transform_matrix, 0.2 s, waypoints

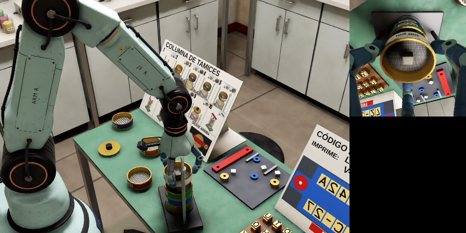R 331 -129 153, 0 0 -100, 83 56 0, 73, tips 0 -44 146, 38 22 147, -39 22 146. Base. Camera -131 -763 922, 47 65 -59, 79 -61 -4
matrix: -0.562 0.827 0.003 0.331 0.827 0.562 -0.002 -0.129 -0.003 0.002 -1.000 0.153; gripper: 0.073; thumb: 0.000 -0.044 0.146; index: 0.038 0.022 0.147; middle: -0.039 0.022 0.146
base: 0.000 0.000 0.000

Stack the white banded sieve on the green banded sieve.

matrix: -0.555 0.832 0.004 0.331 0.832 0.555 -0.010 -0.129 -0.011 -0.003 -1.000 0.145; gripper: 0.058; thumb: 0.000 -0.031 0.144; index: 0.022 0.013 0.143; middle: -0.023 0.013 0.143
